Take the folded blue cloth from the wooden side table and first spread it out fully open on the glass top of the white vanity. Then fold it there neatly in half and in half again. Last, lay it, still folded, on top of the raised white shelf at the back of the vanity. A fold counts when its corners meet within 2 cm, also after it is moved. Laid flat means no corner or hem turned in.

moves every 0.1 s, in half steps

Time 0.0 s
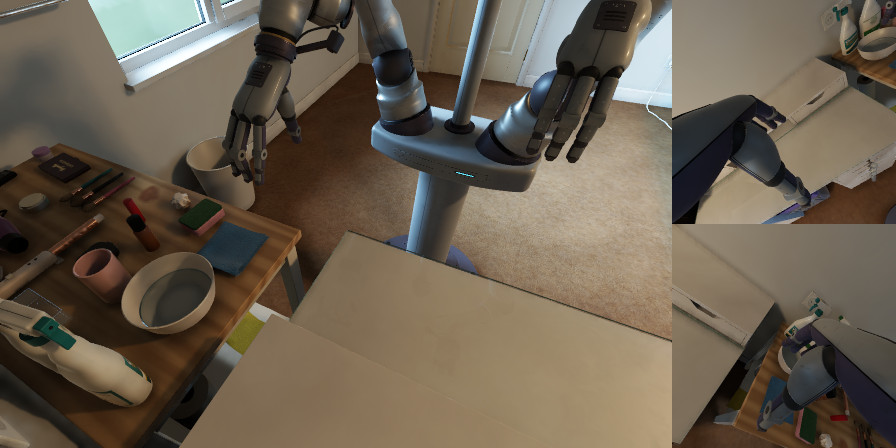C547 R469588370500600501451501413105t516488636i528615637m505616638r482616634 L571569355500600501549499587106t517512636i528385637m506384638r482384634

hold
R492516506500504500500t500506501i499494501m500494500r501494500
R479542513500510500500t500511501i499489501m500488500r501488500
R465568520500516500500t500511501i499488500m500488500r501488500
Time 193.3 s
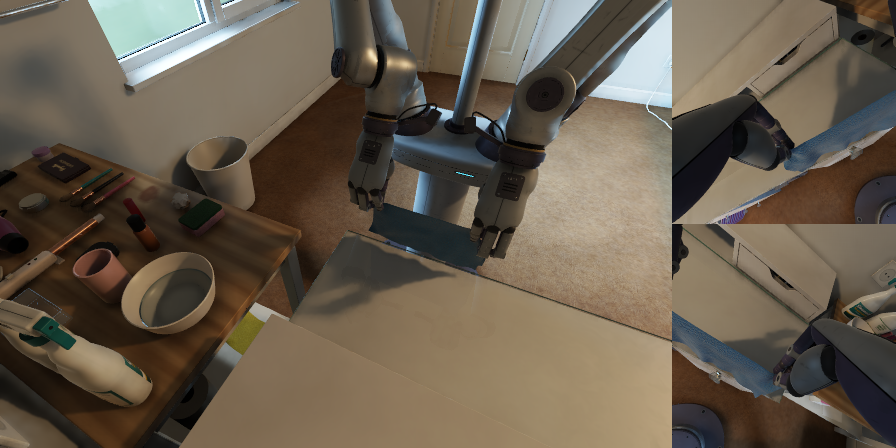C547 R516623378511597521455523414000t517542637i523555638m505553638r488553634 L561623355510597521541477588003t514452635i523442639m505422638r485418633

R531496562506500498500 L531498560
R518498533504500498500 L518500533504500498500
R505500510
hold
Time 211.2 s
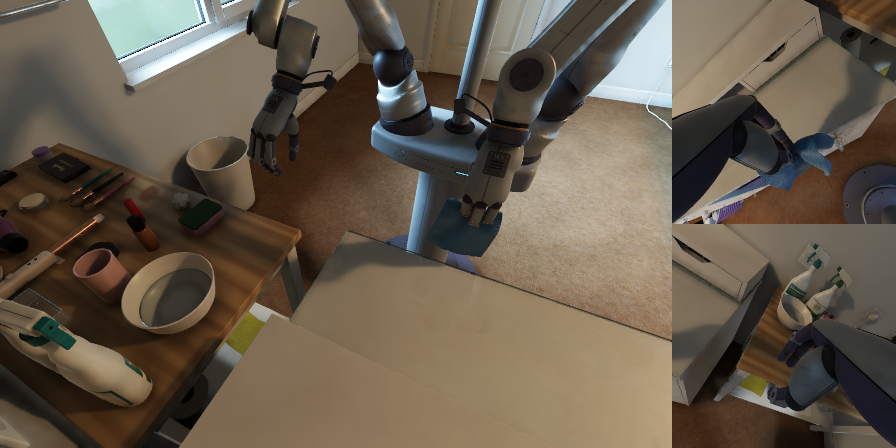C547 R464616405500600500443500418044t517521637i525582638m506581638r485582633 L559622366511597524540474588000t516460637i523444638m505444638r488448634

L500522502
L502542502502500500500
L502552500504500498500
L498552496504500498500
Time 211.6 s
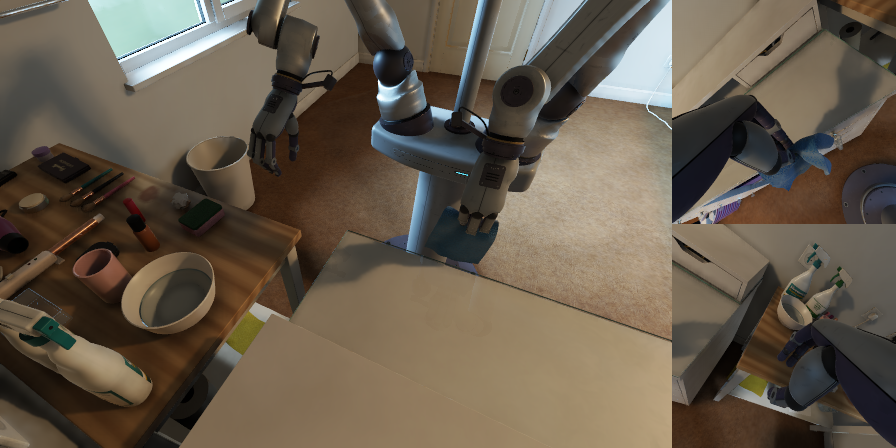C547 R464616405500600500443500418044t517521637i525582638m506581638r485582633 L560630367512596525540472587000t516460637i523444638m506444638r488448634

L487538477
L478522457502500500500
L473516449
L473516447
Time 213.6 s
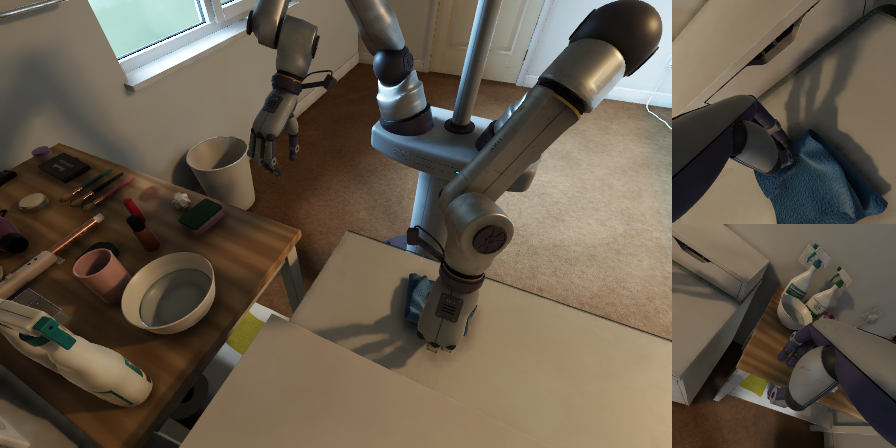C547 R464616405500600500443500418044t517521637i525582638m505581638r485582633 L537654322515594531540465585000t516460637i523444638m506444638r488448634

L500500500
hold
Lm500494500r500494500
hold
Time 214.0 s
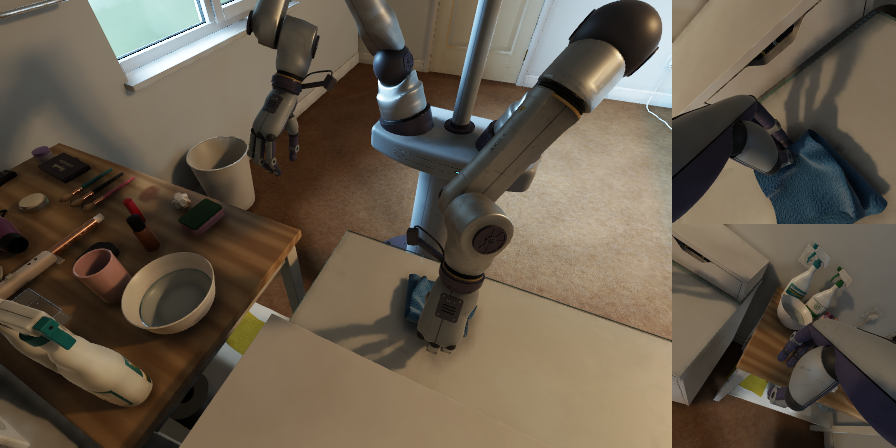C547 R464616405500600500443500418044t517521637i525582638m506581638r485582633 L537654322515594531540466585001t516459637i523444638m506439639r488444634

Lm500494500r500495500
Lm500494500r500495500
Lm500494499r499495500
Lt505471487m500494499r499495500
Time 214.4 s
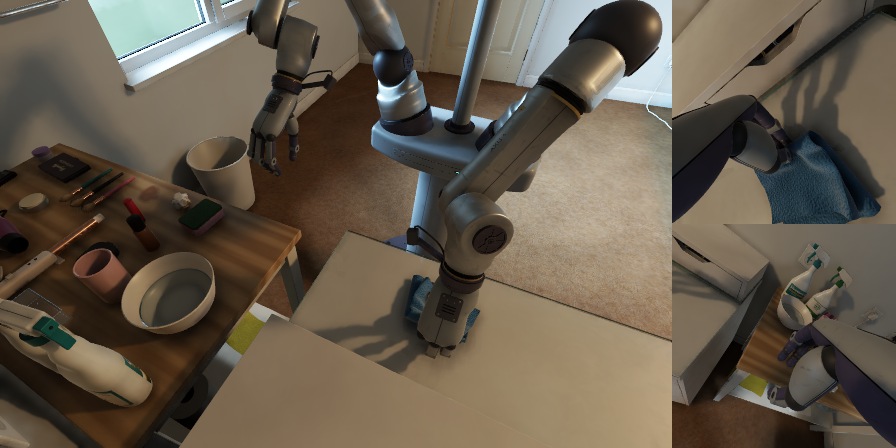C547 R464616405500600500443500418044t517521637i525582638m505581638r485582633 L537654322515594531540466585003t514456636i523442639m505431638r487438634

Lm500496499r499495499
Lr499495499
Lr499494500
Lr499492500
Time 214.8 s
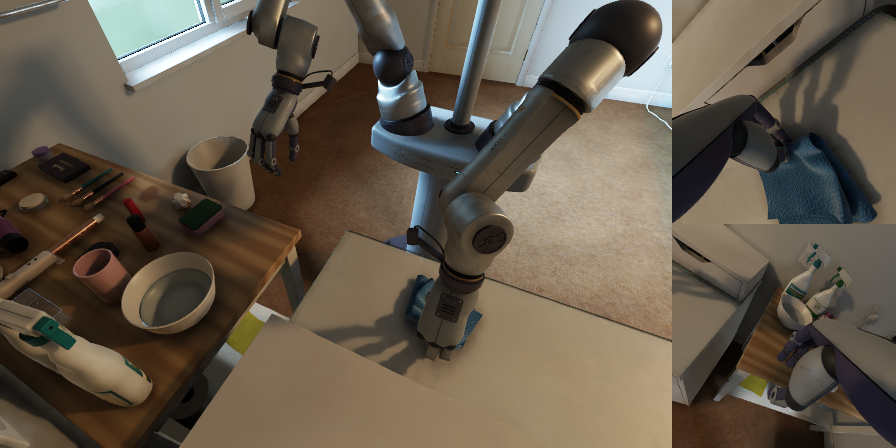C547 R464616405500600500443500418044t517521637i525582638m506581638r485582633 L537654322515594531540466585002t513453635i523441639m505428638r487431633

Lr499492501
Lr499492501
hold
hold
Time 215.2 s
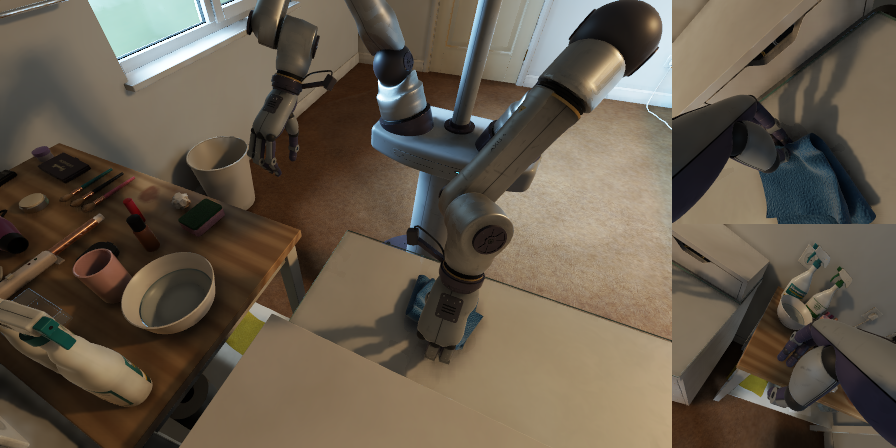C547 R464616405500600500443500418044t517521637i525582638m505581638r485582633 L537654322515594531540466585002t512452634i523441639m506427638r486422634

hold
L504482504494500504500
L505462510486500505500
L507456512486500507500
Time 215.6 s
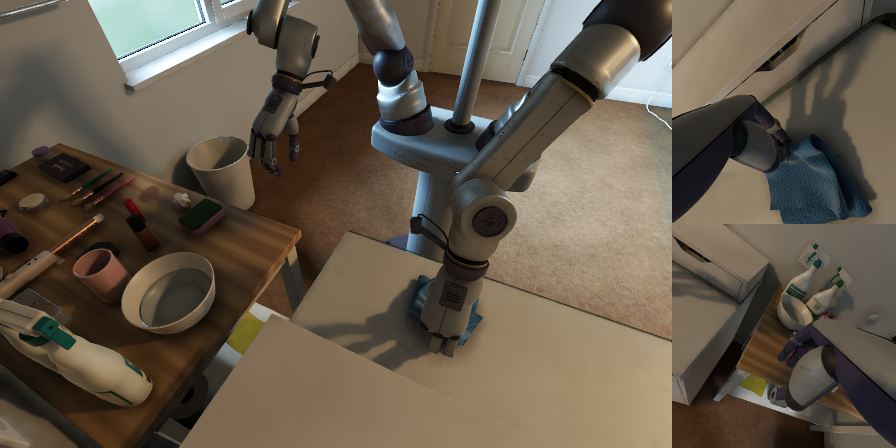C547 R464616405500600500443500418044t517521637i525582638m505581638r485582633 L538649324512596525540472587002t512452634i523441639m505427638r486421634

L505462512488500507500
L504478508
L500492504498500502500
hold
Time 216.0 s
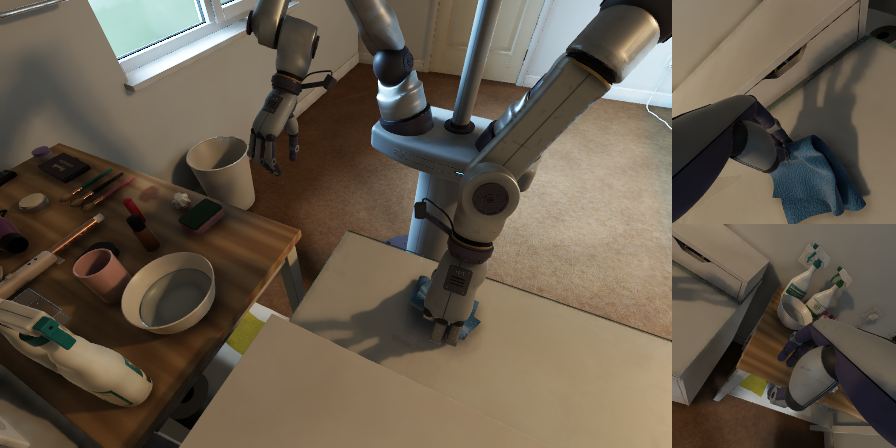C547 R464616405500600500443500418044t517521637i525582638m505581638r485582633 L538645325509597521541477588002t512452634i523441639m506427638r486421634

hold
hold
hold
L506480508496496502500
L509458516494494502500
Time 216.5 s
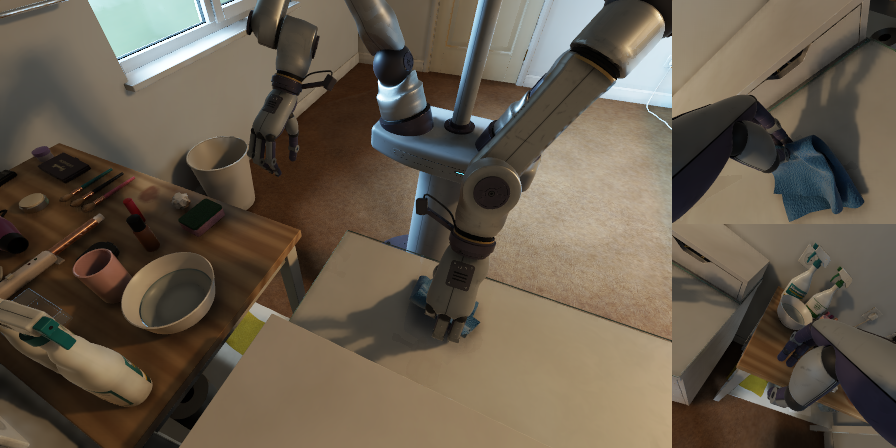C547 R464616405500600500443500418044t517521637i525582638m506581638r485582633 L539642326508598519539479590002t512452634i523441639m506427638r486421634

L511444521494494504500
R500500500 L511444523494494504500
L517446529492492504500
L516454535492490504500
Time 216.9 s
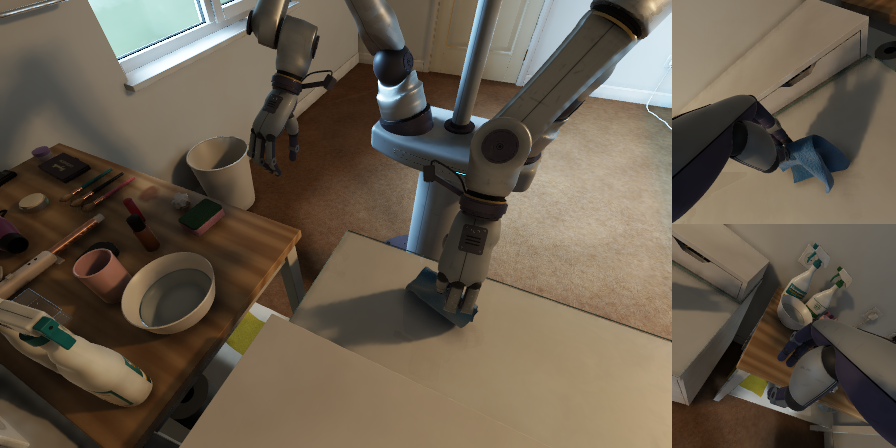C547 R464616405500600500443500418044t517521637i525582638m505581638r485582633 L542630331505599513535486593002t512452634i523441639m506427638r486421634

L520462541492490504500
L524470545492488502500
L524476545494488502500
L520484541496490502500
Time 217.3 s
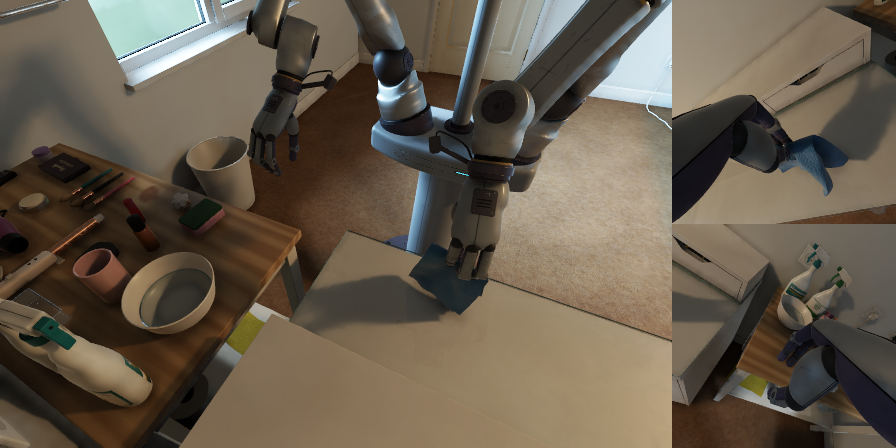C547 R464616405500600500443500418044t517521637i525582638m505581638r485582633 L547624341502600508527492596002t512452634i523441639m506427638r486421634

L511492525
L504498508498498500500
hold
L500500500
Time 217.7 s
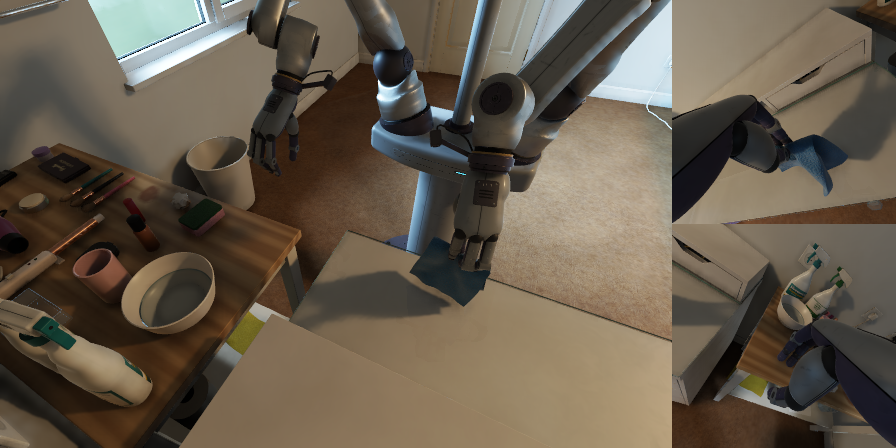C547 R464616405500600500443500418044t517521637i525582638m505581638r485582633 L547623343502600506525493597002t512452634i523441639m506427638r486421634

hold
L500500500
hold
hold
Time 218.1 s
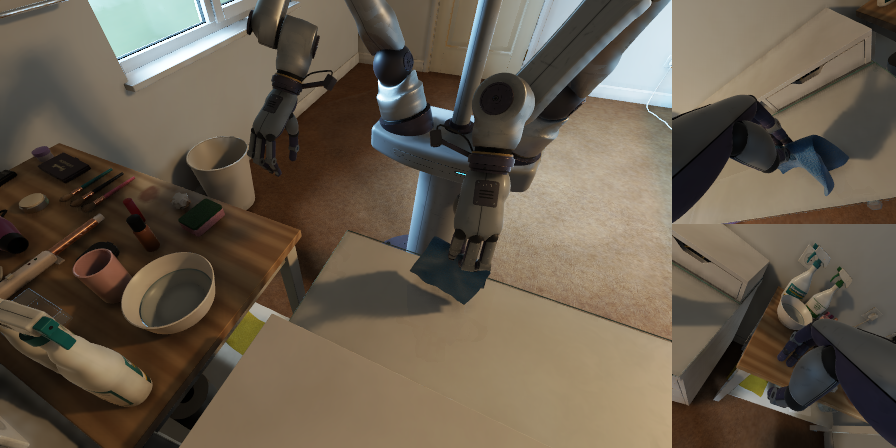C547 R464616405500600500443500418044t517521637i525582638m505581638r485582633 L547623343502600506525493597002t512452634i523441639m506427638r486421634

hold
hold
hold
hold
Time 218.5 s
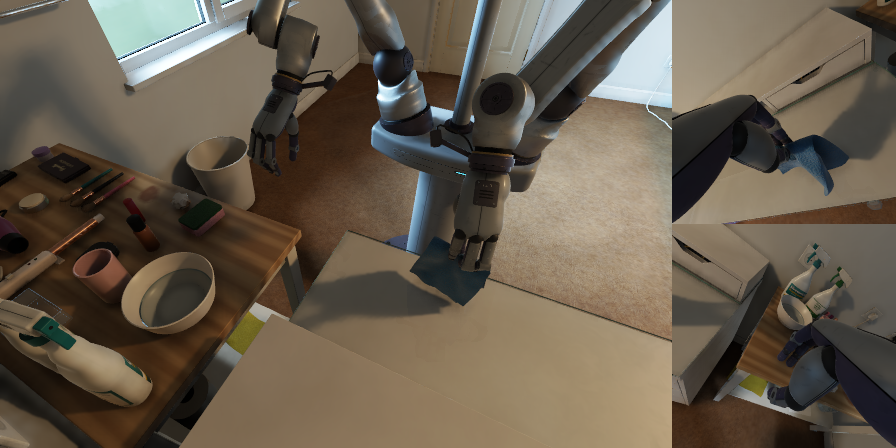C547 R464616405500600500443500418044t517521637i525582638m506581638r485582633 L547623343502600507525493597002t512452634i523441639m506427638r486421634

hold
hold
hold
hold
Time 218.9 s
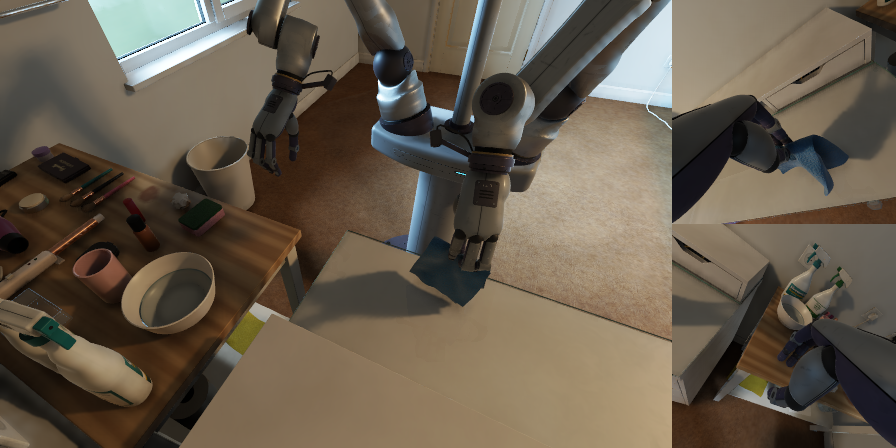C547 R464616405500600500443500418044t517521637i525582638m506581638r485582633 L547623343502600507525493597002t512452634i523441639m505427638r486421634

hold
hold
hold
L513500523506498496500
L524500547510496493500
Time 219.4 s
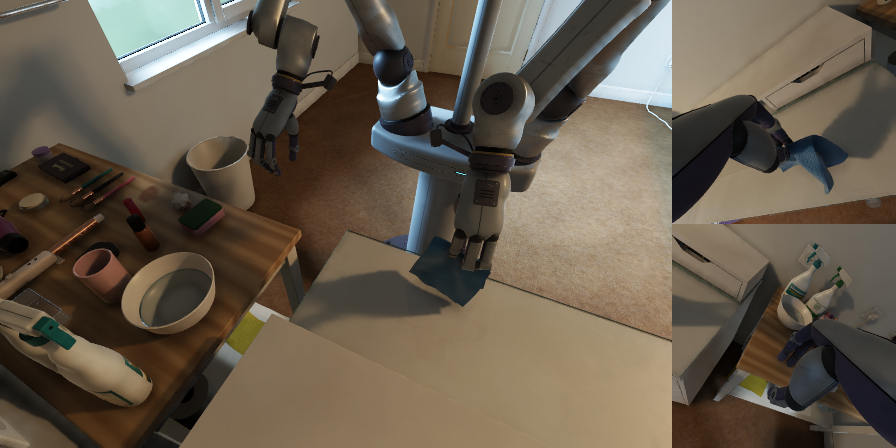C547 R464616405500600500443500418044t517521637i525582638m505581638r485582633 L549623345503600508524491597002t512452634i523441639m506427638r486421634

L531498564512496493500
L537500570514494491500
L537502570515494489500
L533510568517494489500
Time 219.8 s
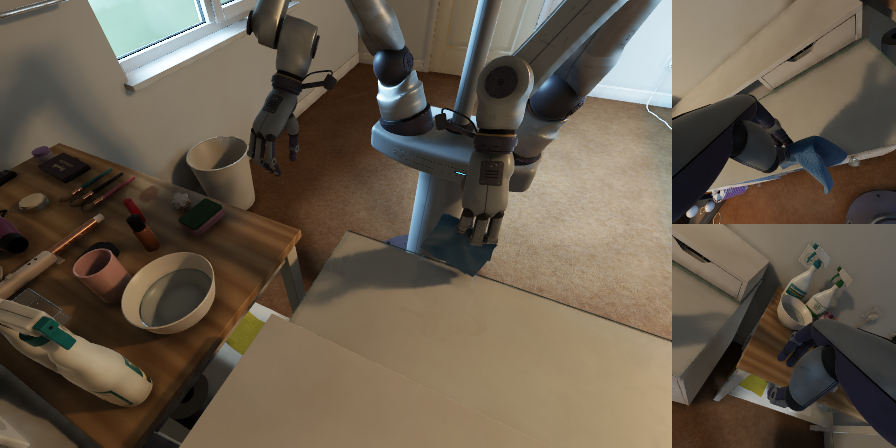C547 R464616405500600500443500418044t517521637i525582638m506581638r485582633 L556623360509598518520480596001t512452634i523441639m506427638r486421634

L526526549512496491500
L515544529
L502552506504500498500
L493548488504500498500
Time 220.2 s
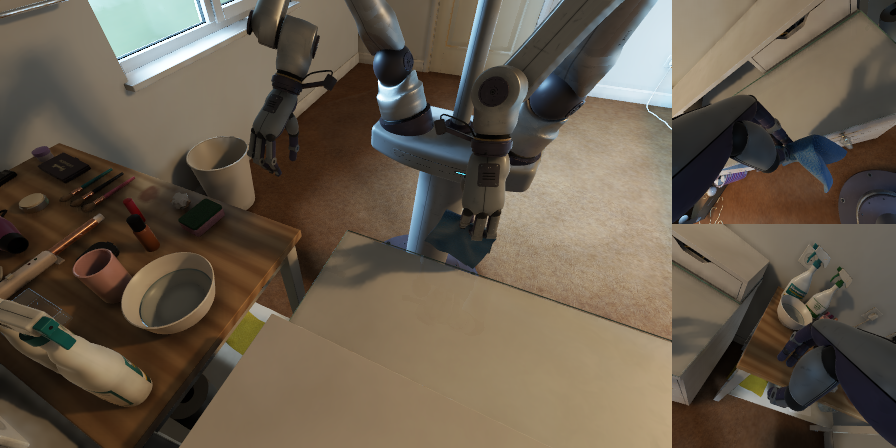C547 R464616405500600500443500418044t517521637i525582638m505581638r485582633 L560631367512596524517474595001t512452634i523441639m505427638r486421634

L484532467500500500500
L476518453
L473514447496500502500
L473514447494500504500
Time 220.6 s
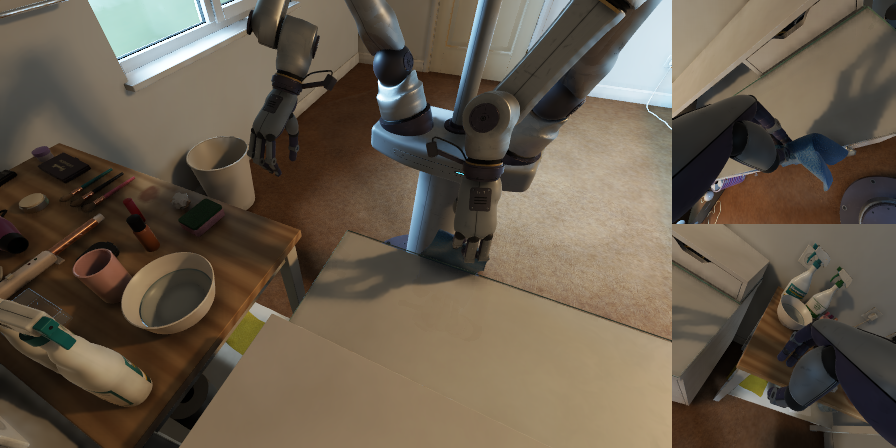C547 R464616405500600500443500418044t517521637i525582638m505581638r485582633 L555636358512596524517474595001t512452634i523441639m506427638r486421634

L473516445492500506500
L473520445490500505500
L473522447490500505500
L471524444490500505500
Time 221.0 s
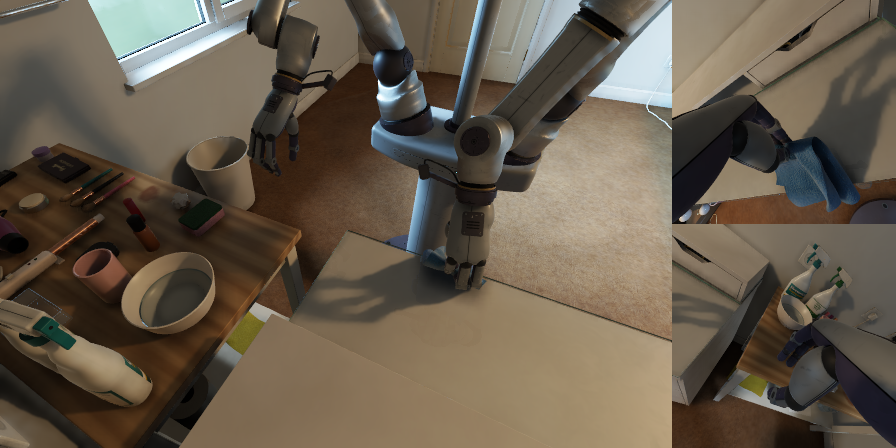C547 R464616405500600500443500418044t517521637i525582638m505581638r485582633 L549641345509598518518481597001t512452634i523441639m505427638r486421634

L473524449488500505500
L474528451488500505500
L478532455490500505500
L478534457490500505500
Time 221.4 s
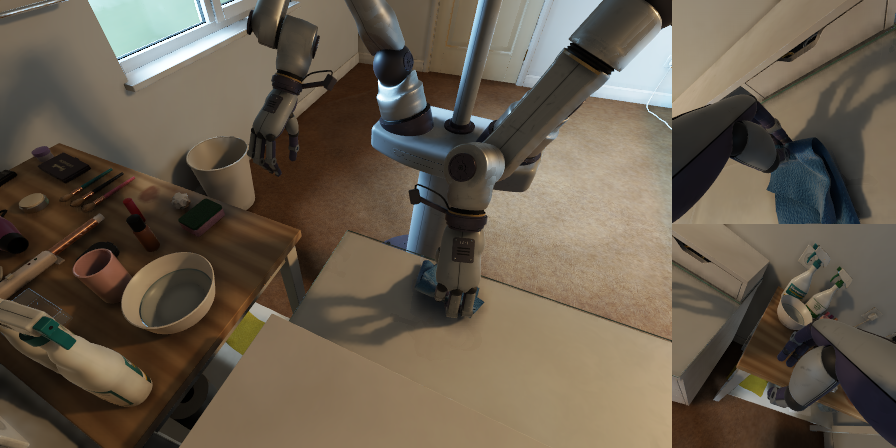C547 R464616405500600500443500418044t517521637i525582638m505581638r485582633 L543647334506599510519489598001t512452634i523441639m506427638r486421634

L480530459490500505500
L480526461492500506500
L482520465492500506500
L484514469494500504500
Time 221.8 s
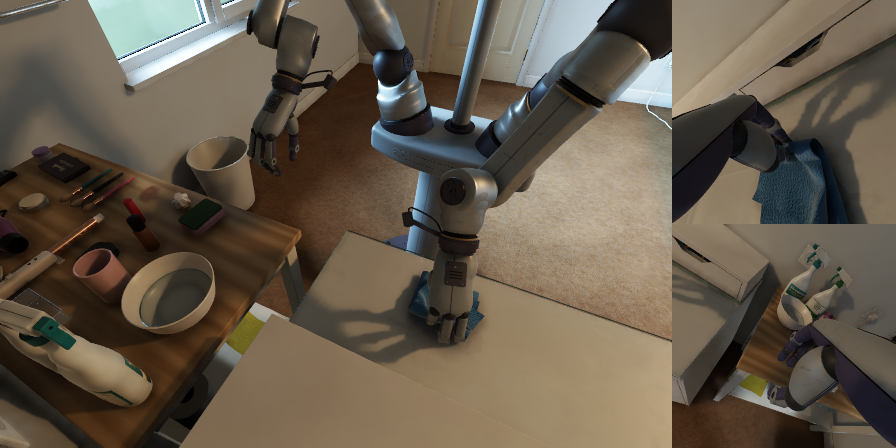C547 R464616405500600500443500418044t517521637i525582638m505581638r485582633 L539653325502600503519496598001t512452634i523441639m505427638r486421634

L491506482
L496502494498500502500
hold
hold
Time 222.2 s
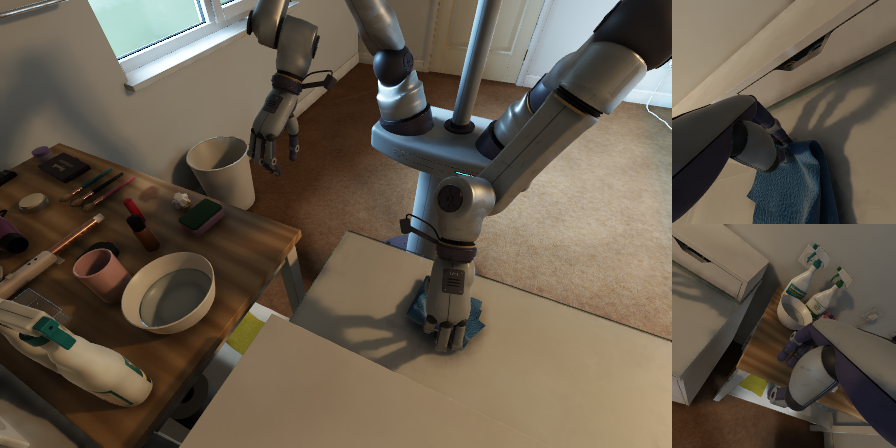C547 R464616405500600500443500418044t517521637i525582638m506581638r485582633 L538654323501600502519498598001t512452634i523441639m505427638r486421634

Lt506502501i499509496m500508500r501510500
Lt507520503i501485498m500503500r501507500
Lt508529502i502478497m500496500r500499499
Lt505528501i503474497m500490500r499492499
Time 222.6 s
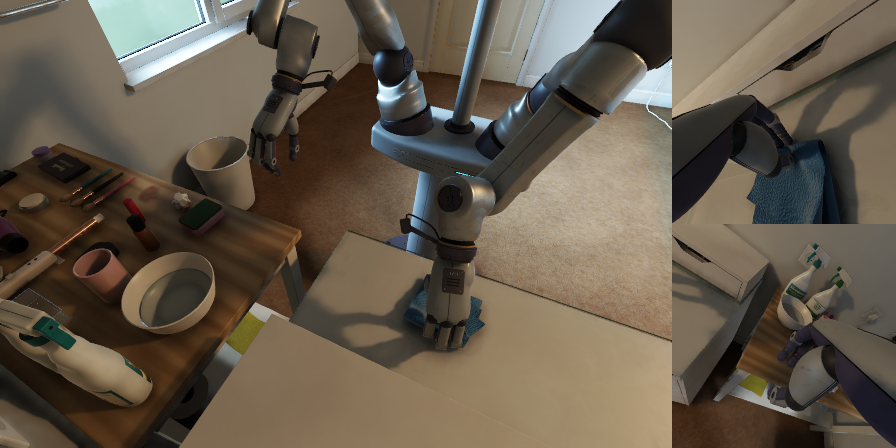C547 R464616405500600500443500418044t517521637i525582638m506581638r485582633 L538654323501600502519498598023t518469637i524429637m505429638r486427634

Lt499510500i501490500
Lt498499500i500500502r500497500
Lt498495500i500504502
L500498500t499496500
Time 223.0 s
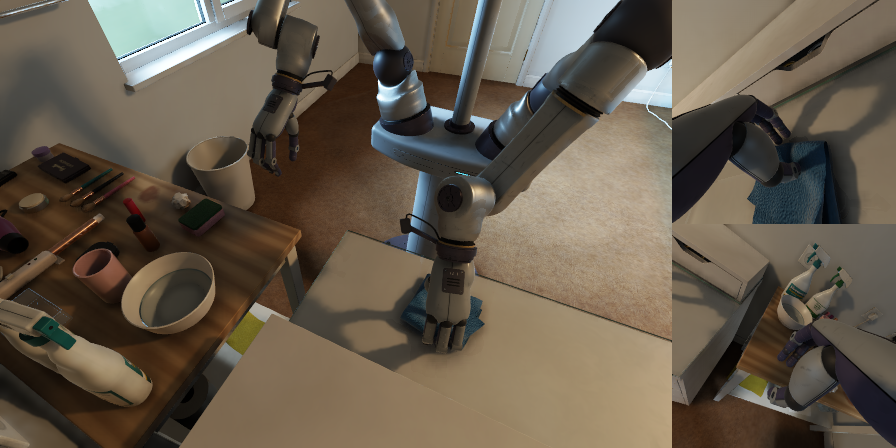C547 R464616405500600500443500418044t517521637i525582638m506581638r485582633 L538654323501600502519498598041t517478637i525420638m506422638r486421633

hold
L500496500
L500496500
L500496500
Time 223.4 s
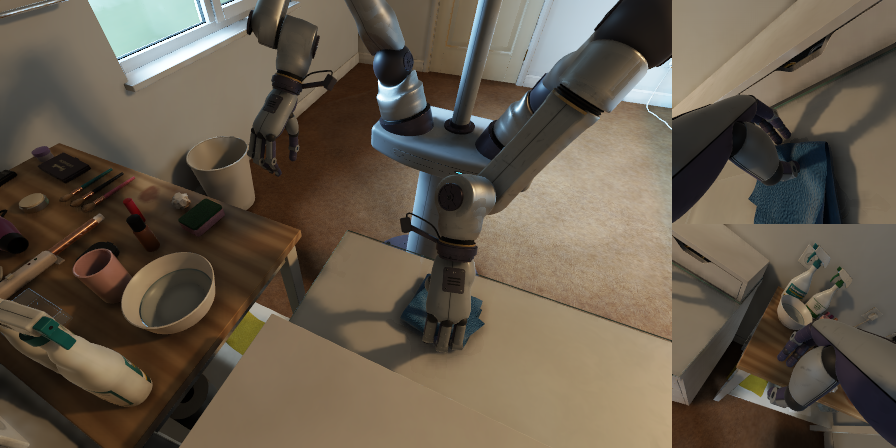C547 R464616405500600500443500418044t517521637i525582638m505581638r485582633 L538653323501600502519498598038t517476637i525421638m505421638r486420634

L500494500
L500478500
L500464500
L502462502502508500500
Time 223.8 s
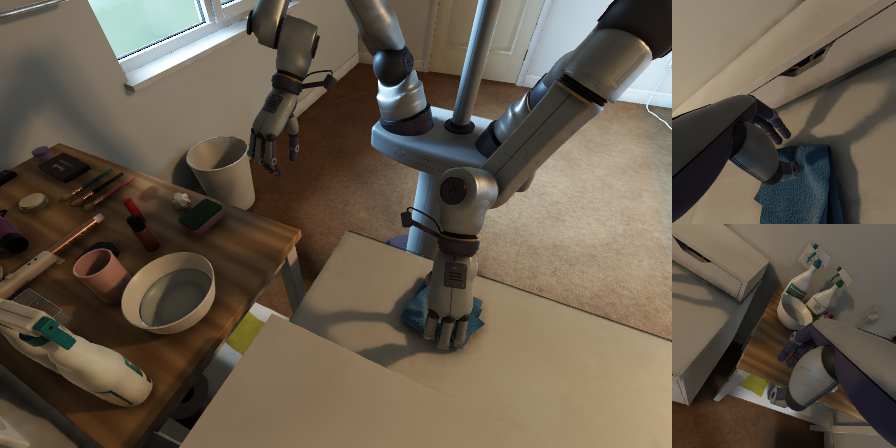C547 R464616405500600500443500418044t517521637i525582638m506581638r485582633 L538649323501600502519498598038t517476637i525421638m506421638r486420634

L502468502504516498500
L504472502504522498500
L502476504506526498500
L502480504506524498500
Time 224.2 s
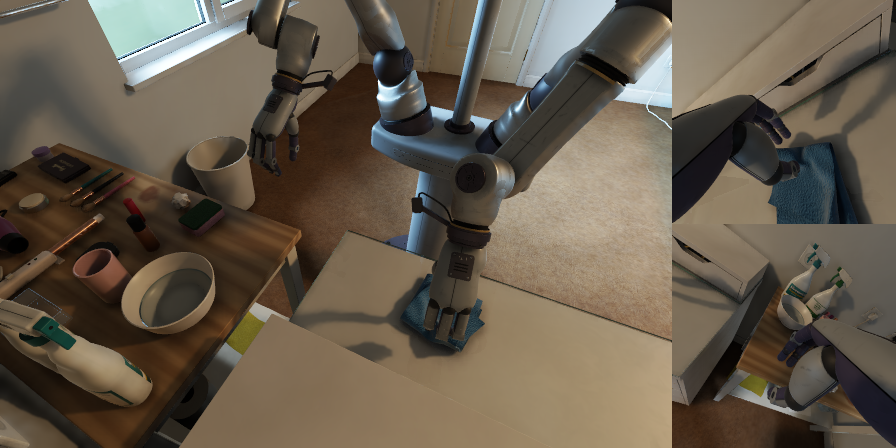C547 R464616405500600500443500418044t517521637i525582638m505581638r485582633 L538643324502600505534495594038t517476637i525421638m506421638r486420634

L502484502504518498500
L502492500
L500498500500502500500
hold
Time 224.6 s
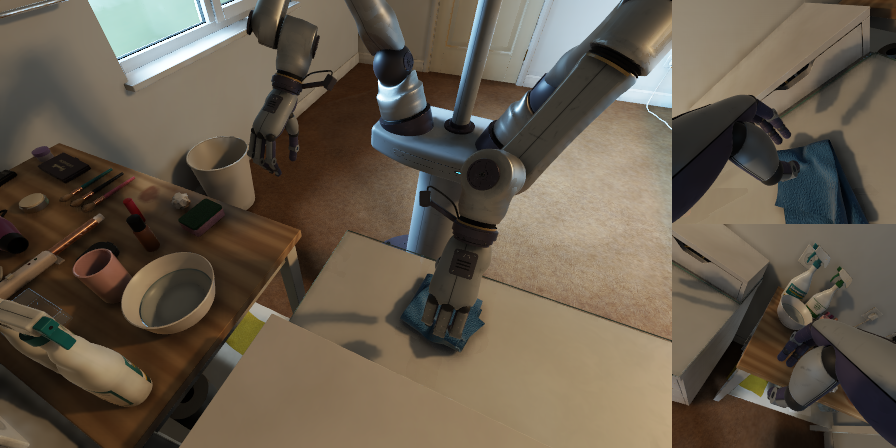C547 R464616405500600500443500418044t517521637i525582638m506581638r485582633 L538641324503600506542493591038t517476637i525421638m505421638r486420634

hold
L514498501492496500500
L528496499482494497500
L542494500474490495500
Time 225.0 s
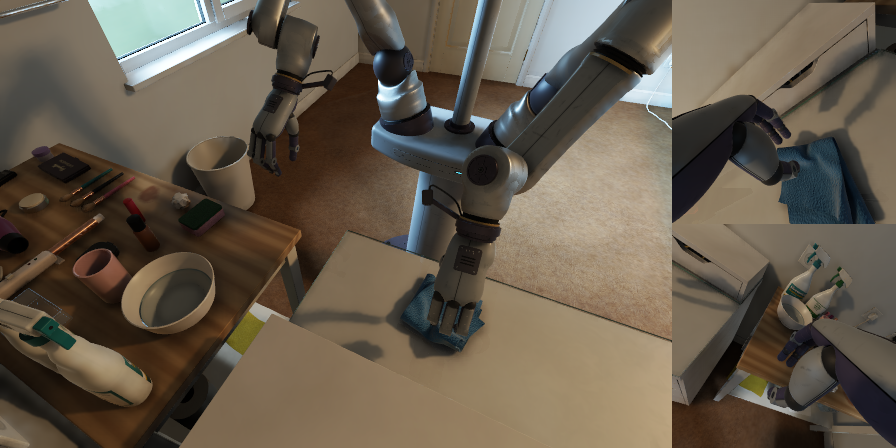C547 R464616405500600500443500418044t517521637i525582638m505581638r485582633 L541640324504600500540498592038t517476637i525421638m505421638r486420634

L550494503468488494500
L554496503464488494500
L554502503464486494500
L550508505466486492500
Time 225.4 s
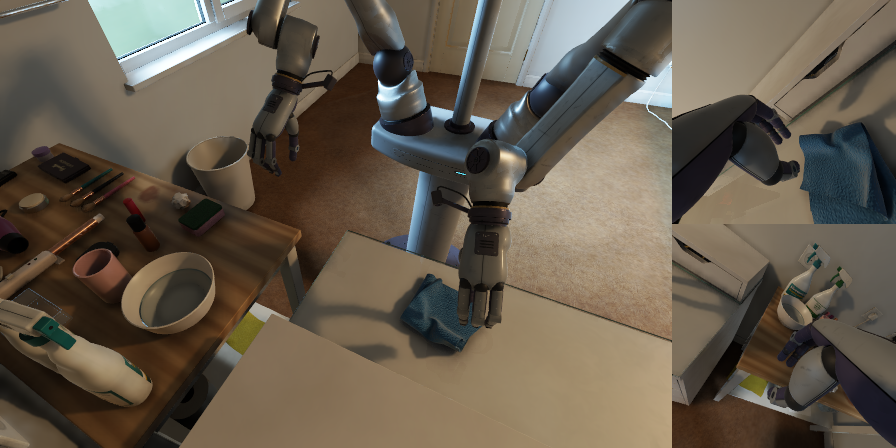C547 R464616405500600500443500418044t517521637i525582638m506581638r485582633 L553639324510596475531521593038t517476637i525421638m505421638r486420634

L546512504466484490500
L546516504468482490500
L548520506467482488500
L548522506467482488500
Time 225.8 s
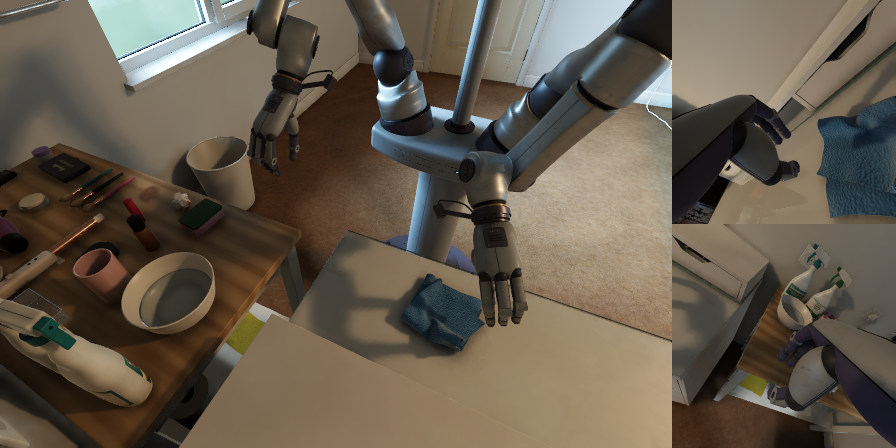C547 R464616405500600500443500418044t517521637i525582638m505581638r485582633 L564642324521586454522542588038t517476637i525421638m505421638r486421634

L544520504468484490500
L538516504474486491500
L528514503480490493500
L514508501488494495500
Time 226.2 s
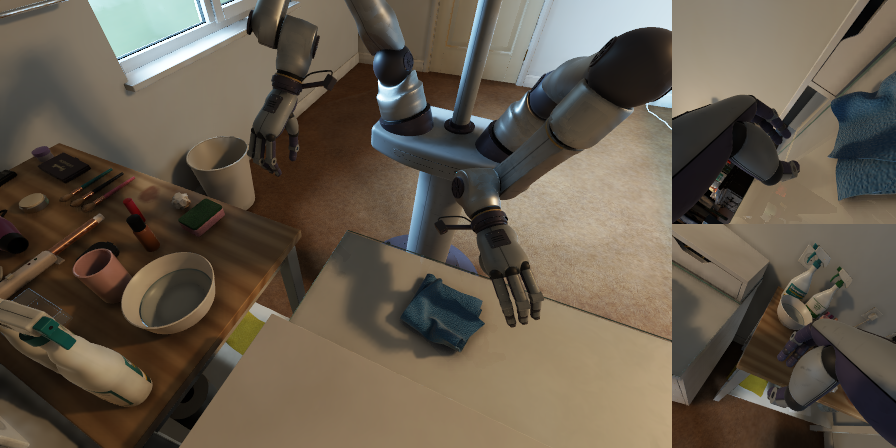C547 R464616405500600500443500418044t517521637i525582638m506581638r485582633 L572645324530574440517558580038t517476637i525421638m505421638r486421634

L506504500
hold
hold
L488494505508496504500t500498500i500503500m500503500r500502500
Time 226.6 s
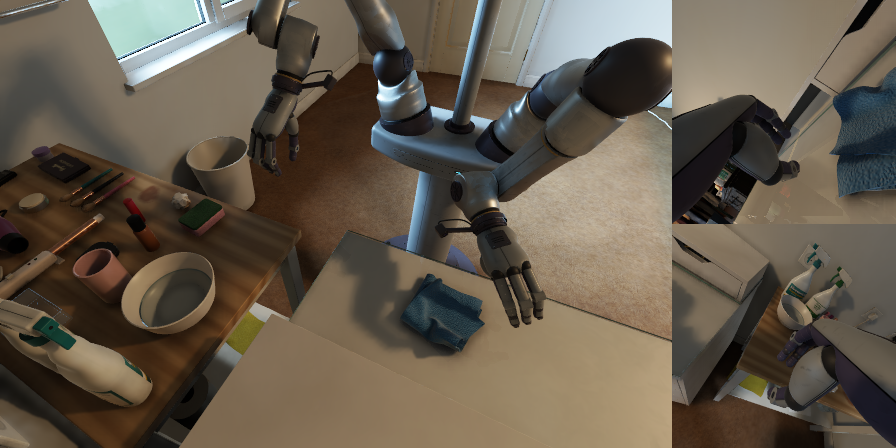C547 R464616405500600500443500418044t517521637i525582638m506581638r485582633 L573645324532573439517559579038t517476637i525421638m505421638r486421634

L475486511518492509500t500496500i499505500m500505500r500504500
L463476518523488513500t500496500i500505500r500504500
L457476524529484517500t500498500i500502500m500501500r500504500
L451478528531482520500t500492498i500505499m500503499
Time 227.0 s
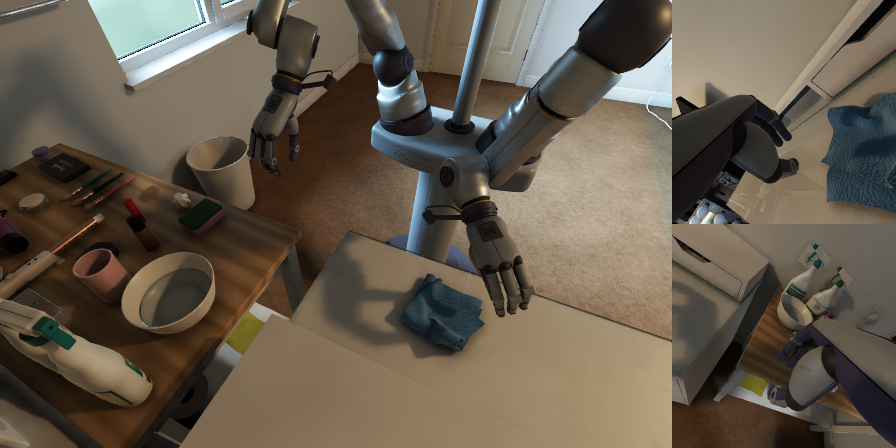C547 R464616405500600500443500418044t517521637i525582638m505581638r485582633 L566642329529584455504546589030t517472637i524426638m505426638r486425633

L453484528531482520500t499500500i500501500m500501500
L456494530527480521500t500496499i500504499m500502499
L463502528521476523500t500502501i500498500m500499500
L463510528519472523500
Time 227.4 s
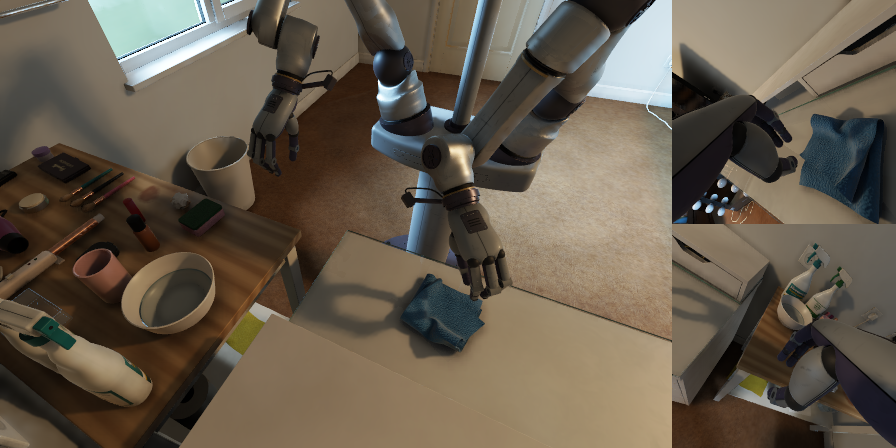C547 R464616405500600500443500418044t517521637i525582638m506581638r485582633 L556641336519595477483527595024t517468636i524429637m506428637r486426633

L463514528519472521500
L463518528519472521500
L469516526517474521500
L473514523515480517500
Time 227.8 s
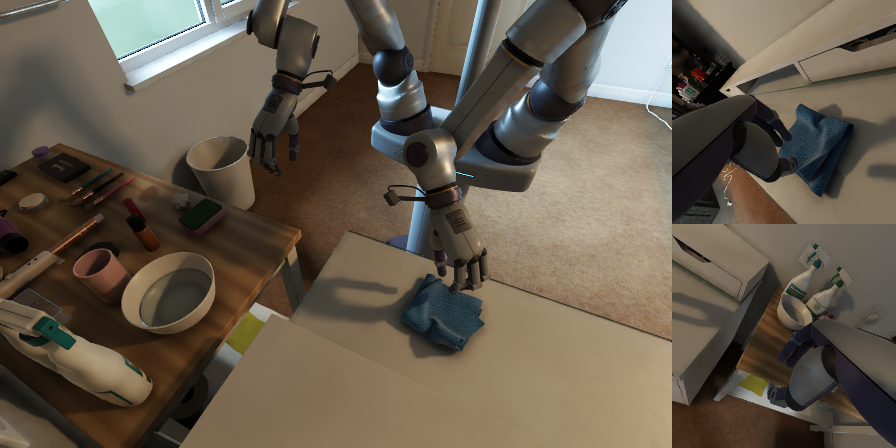C547 R464616405500600500443500418044t517521637i525582638m506581638r485582633 L547644343506600493460509591027t517470637i524427638m506427637r486426633

L479510517511484513500
L490506509506492506500
hold
hold
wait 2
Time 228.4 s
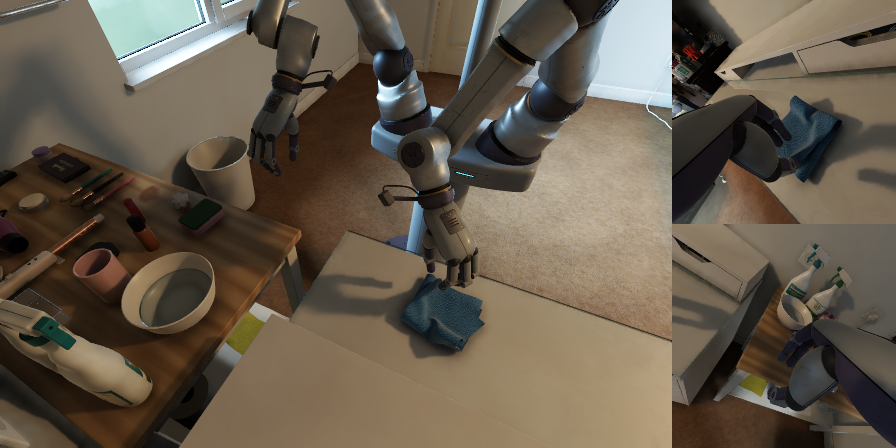C547 R464616405500600500443500418044t517521637i525582638m506581638r485582633 L544646345501600498453502588027t517470637i524427638m505427637r486426633

L500514498
L500530498
L500534500
L500530502
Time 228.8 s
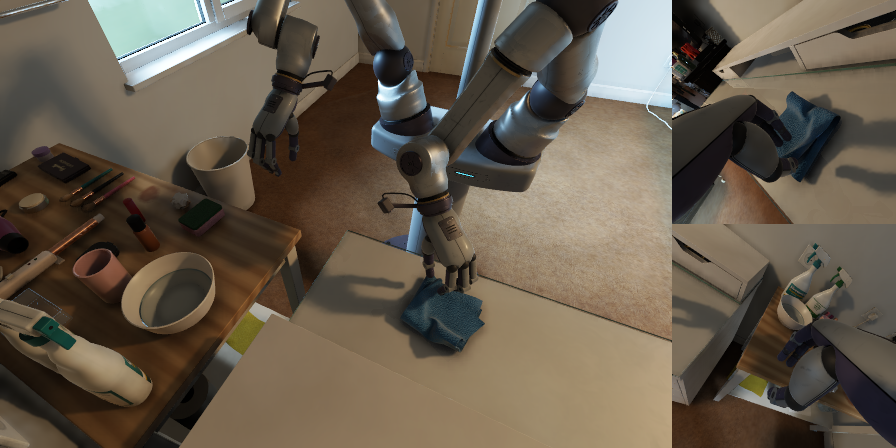C547 R464616405500600500443500418044t517521637i525582638m505581638r485582633 L544651345501600498453502588027t517470637i524427638m505427637r486426633

L500520500
hold
hold
hold
Lt500495500i500504500m500504500r500504500
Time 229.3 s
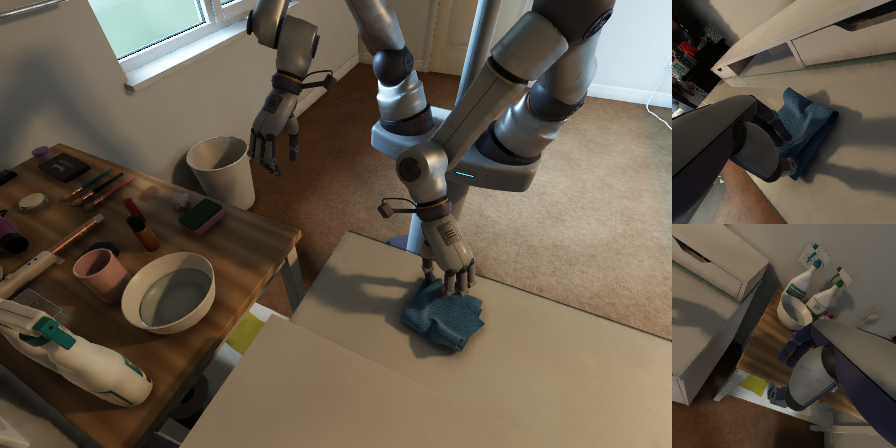C547 R464616405500600500443500418044t517521637i525582638m505581638r485582633 L544653345501600498453502588027t517470637i524427638m506427638r486427633

hold
Lt500495500i500504500m500504500r500504500
Lt500496500i500504500m500504500r500504500
Lt500496500i500504500m500504500r500504500
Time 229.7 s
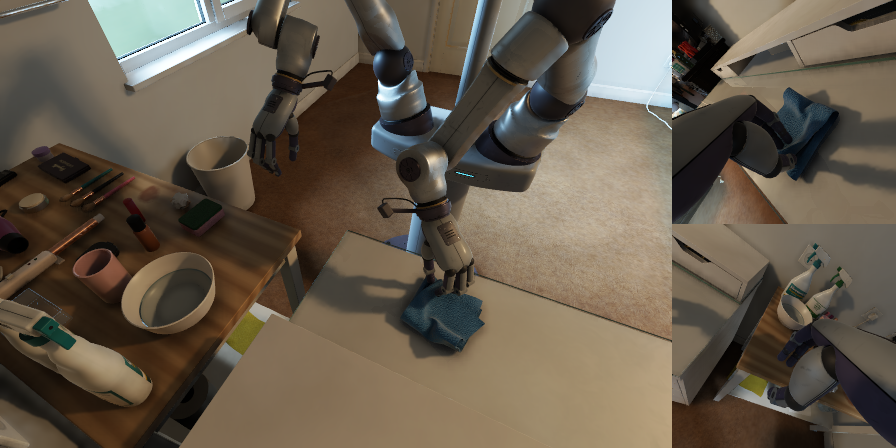C547 R464616405500600500443500418044t517521637i525582638m506581638r485582633 L544653345501600498453502588015t517464637i524432638m505433638r487432633

Lt500496500i500504500m500504500r500504500
Lt500496500i500504500m500504500r500504500
Lt500496500i500504500m500504500r500504500
Lt500496500i500504500m500504500r500504500
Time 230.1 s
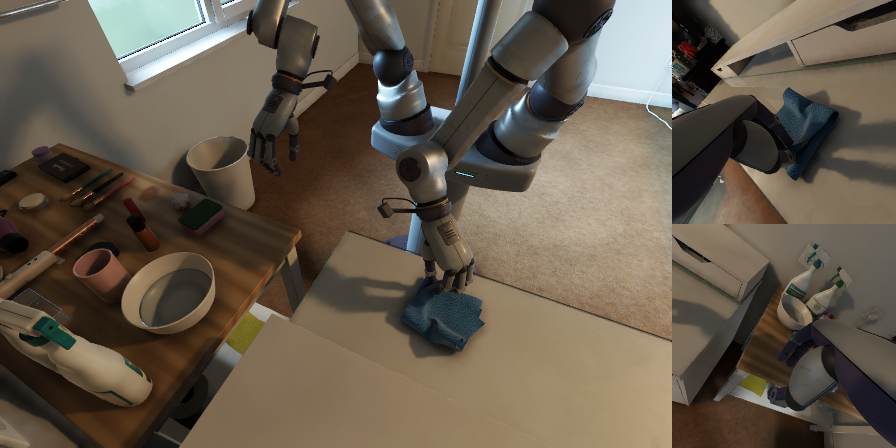C547 R464616405500600500443500418044t517521637i525582638m506581638r485582633 L544653345501600498453502588005t517459637i523438638m505438638r487438633

Lt499495500i500504500m500504500r500504500
Lt499495500i500504500m500504500r500504500
Lt500495500i500504500m500505500r500504500
Lt500494500i499505500m500505500r500504500
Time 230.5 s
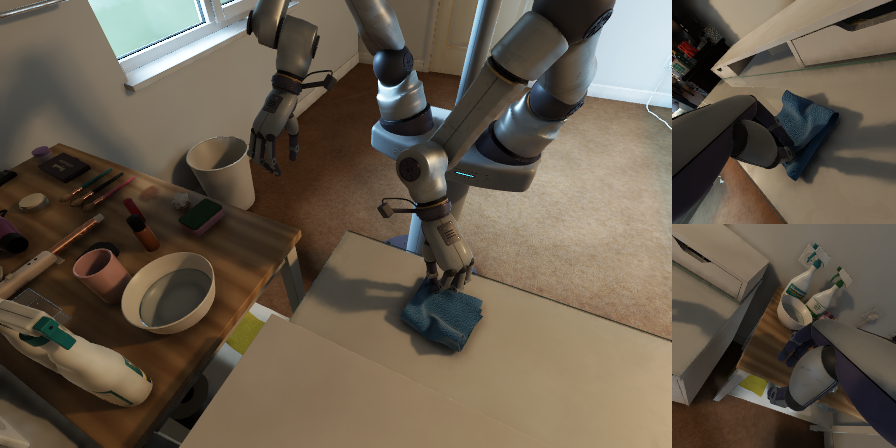C547 R464616405500600500443500418044t517521637i525582638m506581638r485582633 L544653345501600498453502588000t516456638i523440639m506442638r488443633

Lt500493499i499506499m500505500r500504500
Lt500497498i499508498m500506499r500504500
Lt501483494i499510496m500506497
Lt503471489i499516494m500508495
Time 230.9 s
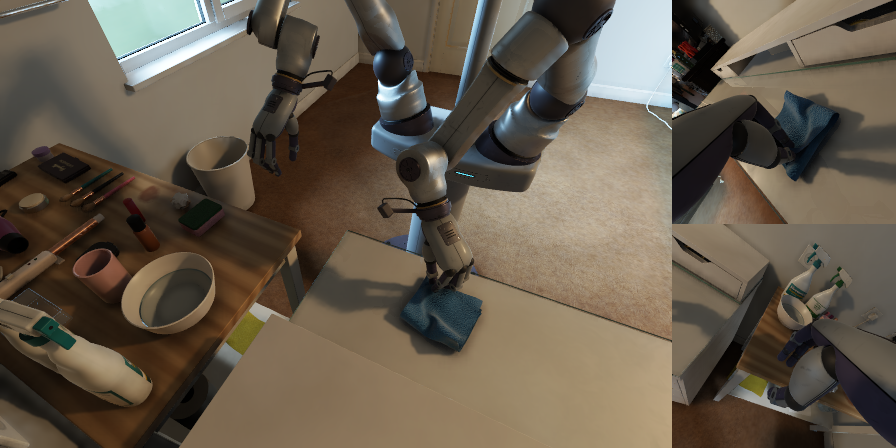C547 R464616405500600500443500418044t517521637i525582638m506581638r485582633 L544653345501600498453502588000t516457638i523442639m506444639r488447633

Lt504462484i498520491m500510494
hold
hold
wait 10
L498500504500492500500
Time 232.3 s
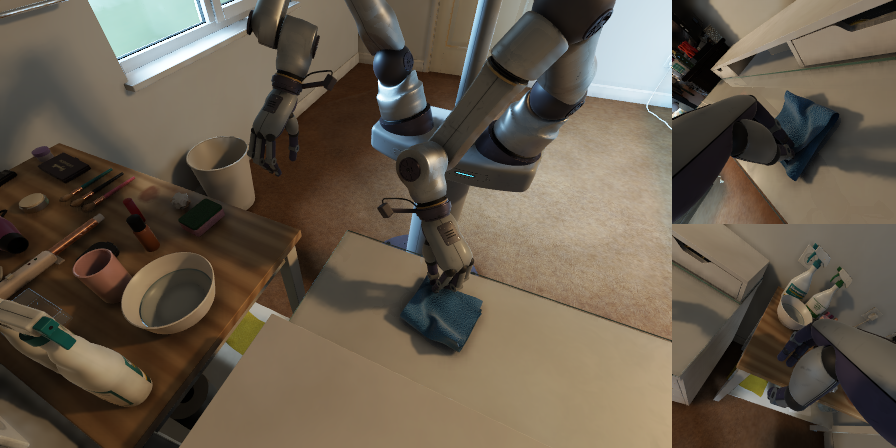C547 R464616405500600500443500418044t517521637i525582638m505581638r485582633 L544653345501600498452502588000t516455638i523441639m506444639r488447633

L494500510498482498500
L491500512496476498500
L489500513496472498500
L489502515498470498500
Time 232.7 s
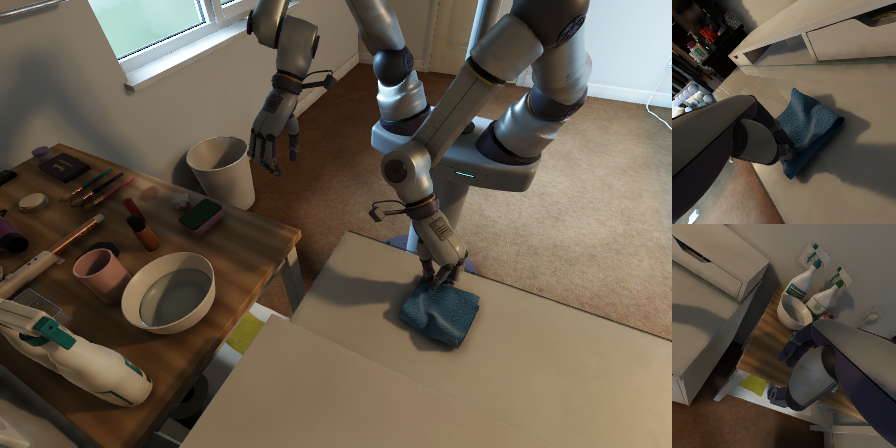C547 R464616405500600500443500418044t517521637i525582638m506581638r485582633 L542653348503600497436504577000t516455638i523441639m506444639r488447633

L489502515498470498500
L491500512498476498500
L494500510498482498500
L498500506498490498500
